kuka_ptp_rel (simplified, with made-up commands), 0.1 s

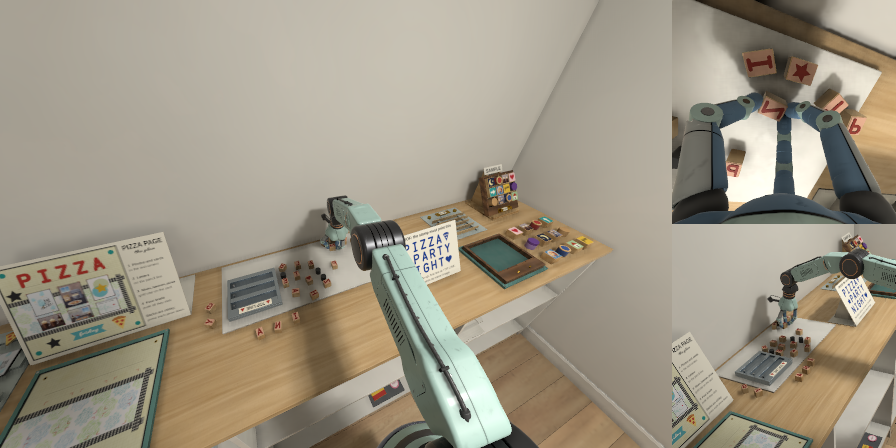R joints 7 69 41 0 54 96, 733 -102 33, 20 -4 -98, -22 -98 0, 20, tips 0 -35 146, 8 5 147, -8 5 147. Torso joints 311. Base. Camera 49 177 736, 73 -30 -62, -38 -93 0

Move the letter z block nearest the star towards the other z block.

PTP_REL {A1 0.01, A2 -0.68, A3 0.31, A4 0.01, A5 0.36, A6 -0.01}
GRIP(4.5)
